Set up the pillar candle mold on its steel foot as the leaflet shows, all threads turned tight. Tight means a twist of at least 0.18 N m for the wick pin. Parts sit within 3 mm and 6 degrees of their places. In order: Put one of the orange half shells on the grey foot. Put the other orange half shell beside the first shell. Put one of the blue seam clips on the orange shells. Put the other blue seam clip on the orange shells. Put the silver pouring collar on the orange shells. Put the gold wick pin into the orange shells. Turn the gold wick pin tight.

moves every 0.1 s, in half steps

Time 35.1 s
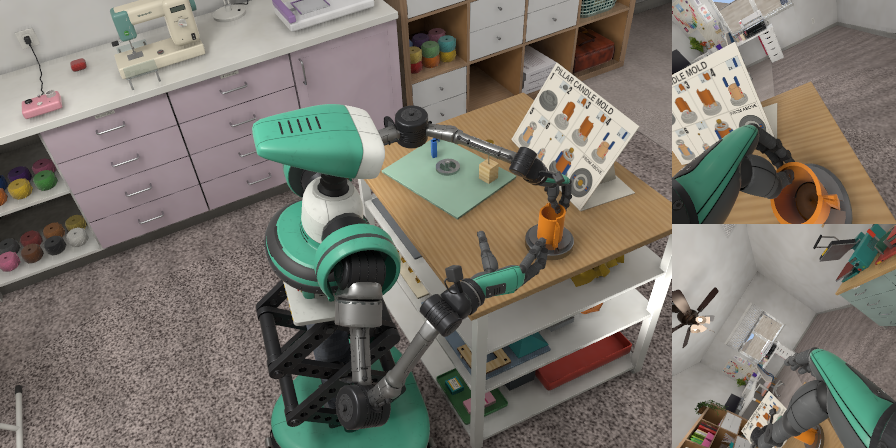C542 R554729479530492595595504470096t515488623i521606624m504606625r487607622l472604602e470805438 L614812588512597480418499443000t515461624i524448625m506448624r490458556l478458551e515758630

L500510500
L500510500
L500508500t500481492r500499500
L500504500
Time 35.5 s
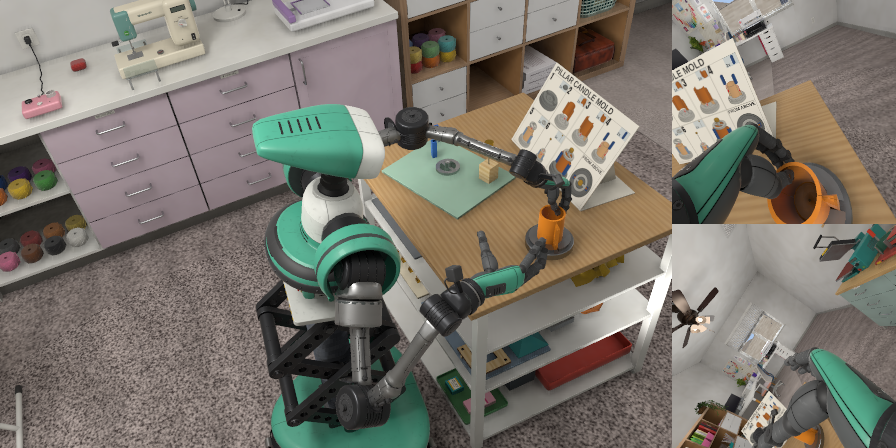C542 R554729479530492595595504470096t515488623i521606624m504606625r487607622l472604602e470805438 L614814588512597480418499443000t515461624i524448625m506448624r490457556l478458551e515759629

L498502500
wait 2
L500504500t500485495i498508497m500507497
Lt500495498i499503499m500502499
Lt500501500i500499500m500499500
L498502500t500501500i500499500
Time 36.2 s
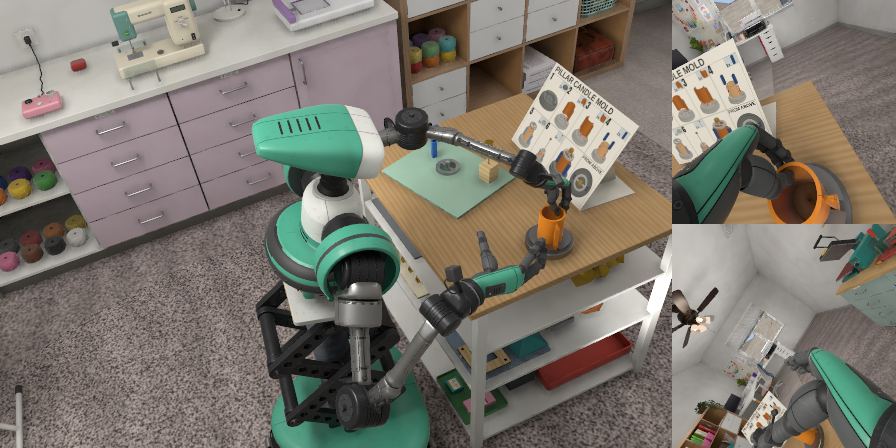C542 R553729479530492595595504470096t515488623i521606624m504606625r487607622l472604602e470805438 L614814588512597480418499443001t515463624i524446625m506447625r490457556l478458551e515759629

L498486500t500502500i500498500m500498500
L500466500t500502500i500498500m500498500
L500450500t500505500i500493500m500493500r500501501l500501501
L498450500t500511500i500488500m500487500r500500503l501502504e498472500
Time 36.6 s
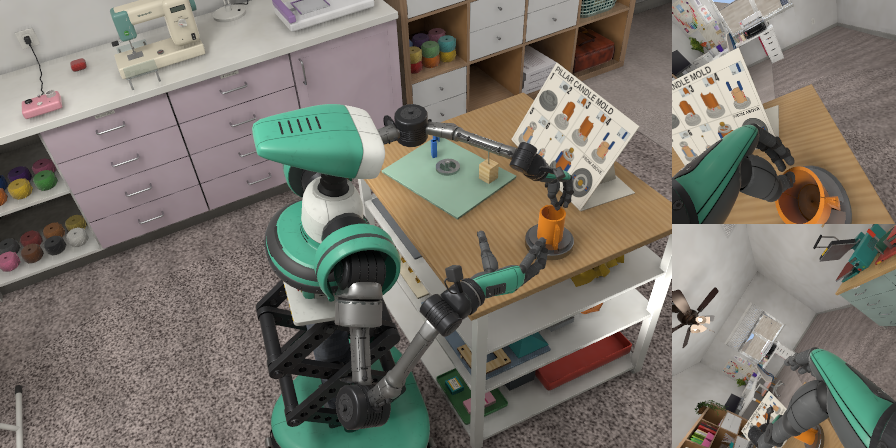C542 R554729479530492595595504470096t515488623i521606624m504606625r487607622l472604602e470805438 L614807588512597480418498443009t515466624i524442625m506443625r490458557l478458551e515757630

L500468500t500513500i500486500m500485500r500501504l500501503
Lt500509500r500500505l501502505
Lm500495501r500502505l500500503
L500500500i500498500r500500504l500500503
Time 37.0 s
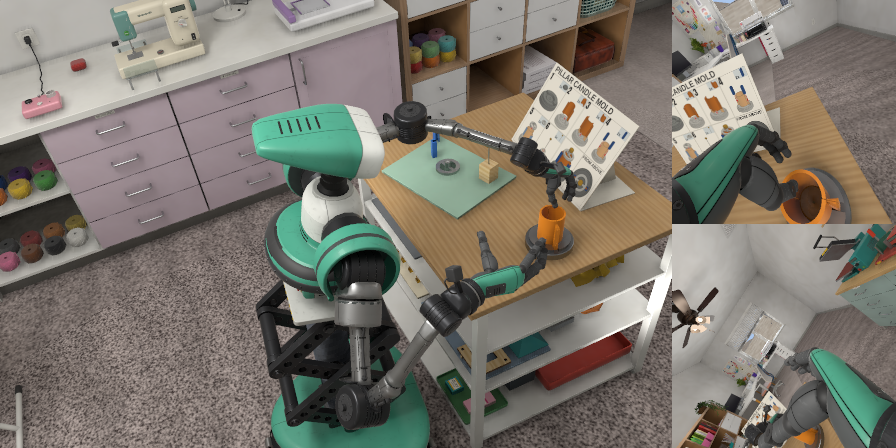C542 R554729479530492595595504470096t515488623i521606624m504606625r487607622l472604602e470805438 L614805588512597480418498443032t515477624i524430625m506430625r490459563l478460557e515754630

Lr500500502l500500501
Lt500504501i499494501m500504498r500501501
Lt500514502i497483502m499517486
Lt500526501i496472500m499524469r500501501l501501501
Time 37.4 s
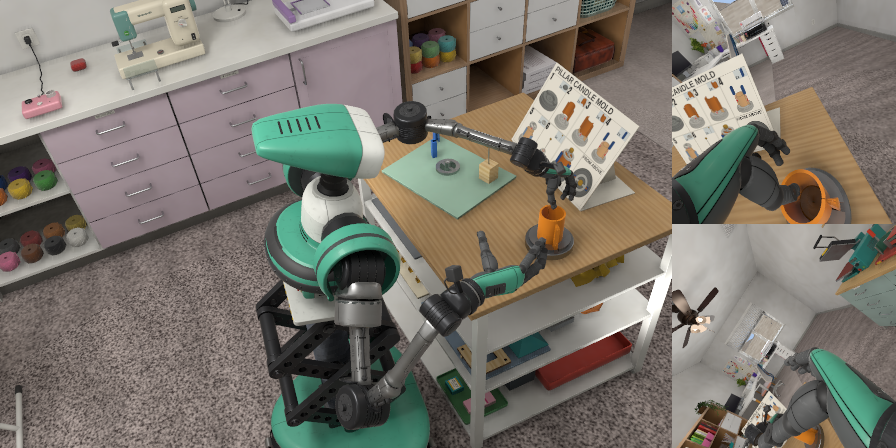C542 R554729479530492595595504470096t515488623i521606624m504606625r487607622l472604602e470805438 L614804588512597480418498443041t515485626i522418627m505441617r490460564l478460557e515754630

Lt500530498i495472497m500522456r500500502
Li494481496m501511467l500500502
Lt500512497l500500502
Lm501501494l500500501
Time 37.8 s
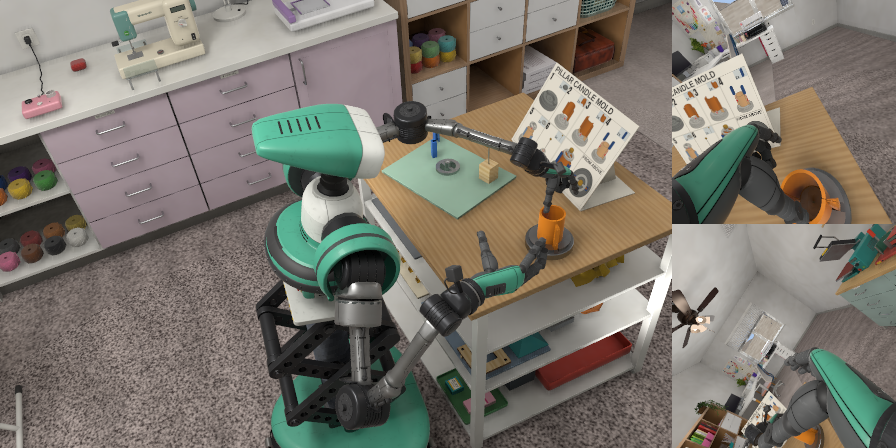C542 R554729479530492595595504470096t515488623i521606624m504606625r487607622l472604602e470805438 L614804588512597480418498443071t515511623i516394624m506457578r490460566l478461560e515754630

Li499500500m500499495
hold
Lm500499498
L497494505t501490502i500510502
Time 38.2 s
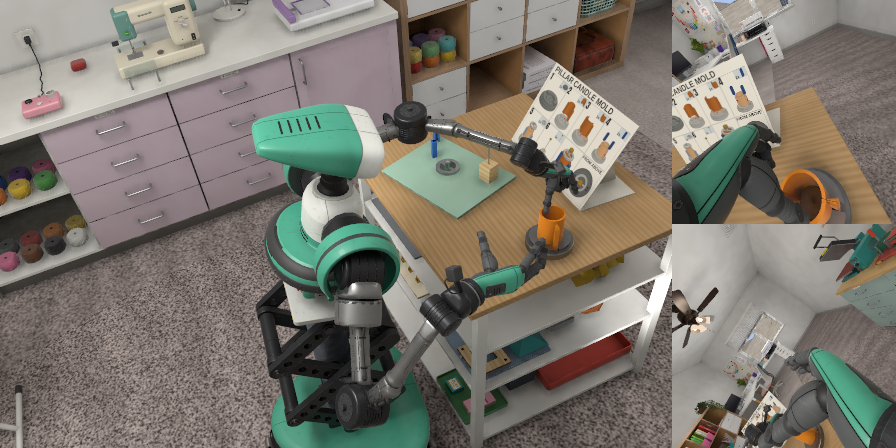C542 R554729479530492595595504470096t515488623i521606624m504606625r487607622l472604602e470805438 L614804588512597480418498443072t515512623i515395624m506456574r490460566l479461560e515754630

L489482520t500485502i500515502
L480470539t500483501i500516501
L467472562t500488500i500512500
L457480579504500497500t500489500i500511500
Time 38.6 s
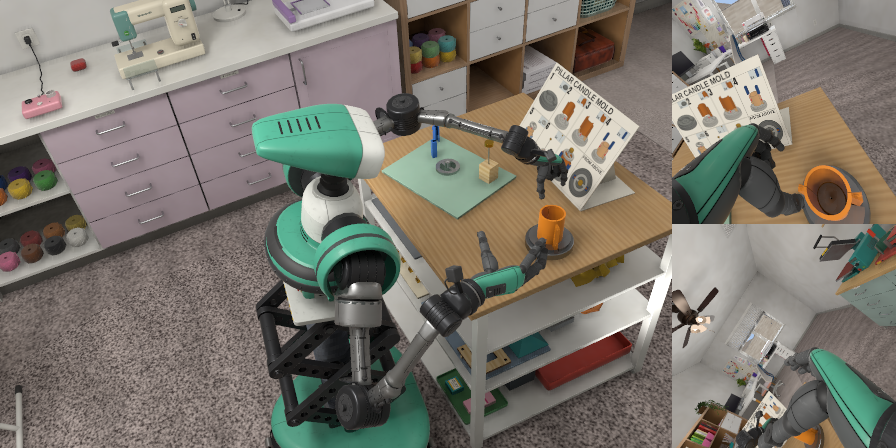C542 R554729479530492595595504470096t515488623i521606624m504606625r487607622l472604602e470805438 L608799599513597481418499443044t515494624i515413625m506456574r490460566l479461560e510752638

L450486586513502490500t500495500i500503500e443488581
L446490589520504485500t500489500i500509500m500500499r500500499l500500499e437486578
L446494589522504485500t500497500i500502500m500501500r499500500l501500500e432496573
L448498588520506487500t500496500i500505500m500501500r499500500e429498565
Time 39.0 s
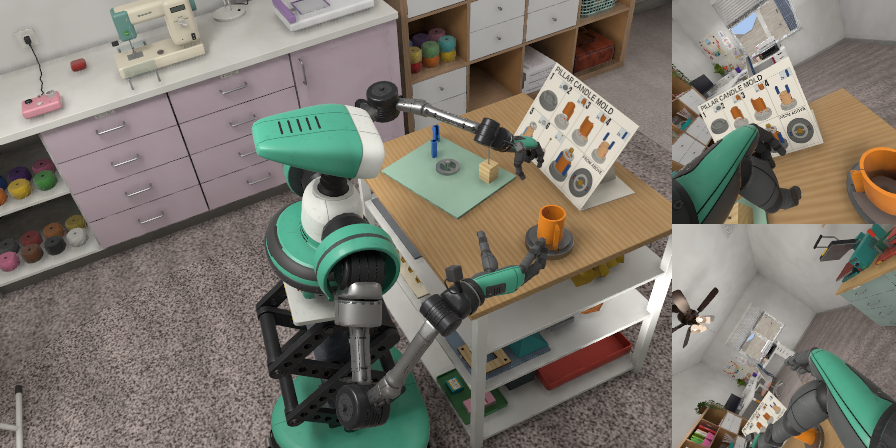C542 R554729479530492595595504470096t515488623i521606624m504606625r487607622l472604602e470805438 L597797619523597494417517446032t515486624i515421626m506457574r490460566l479461559e497751655

L449502590517506489500t500502500i499500500m500500501r500500501l500500501
L449502590515504492500t500497500i500505500r501500500
L449504592514504496500t500501500i500499500
L449504590512506498500t500499500
